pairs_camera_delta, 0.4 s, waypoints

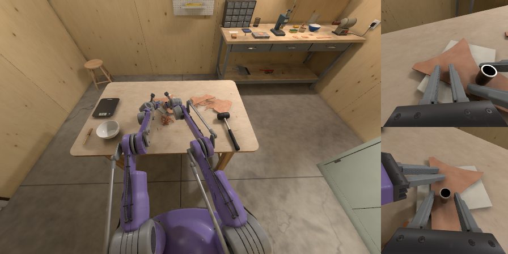R -203 -189 1092, -43 -11 90, 82 -46 34, 46. L -264 -221 1126, 22 -38 90, 97 21 -15, 20. Camera 813, 0 -59 -81

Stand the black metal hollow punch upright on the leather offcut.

R: position x=+6 y=+0 z=-12 rotation rx=-0.1 ry=+0.0 rz=+0.0 | L: position x=+0 y=+1 z=+3 rotation rx=-0.5 ry=-0.1 rz=+0.2
